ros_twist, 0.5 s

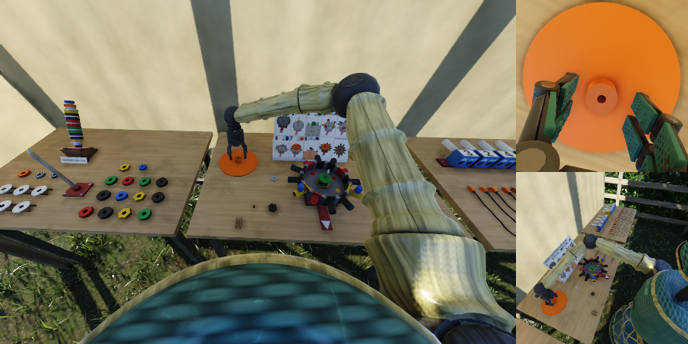R 836 61 858, 0 0 -100, 7 -100 0, 64. Base. Head -4 48. Camera 129 -5 1493, 67 -4 -74, -6 -100 0

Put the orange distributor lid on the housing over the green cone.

twist: {linear: {x: 0.001, y: -0.001, z: -0.058}, angular: {x: 0.00, y: 0.00, z: 0.00}}
gripper: {position: 0.064}
cmd_vel: {linear: {x: 0.000, y: 0.000}, angular: {z: 0.000}}
head: {pan: 0.00, tilt: 0.00}
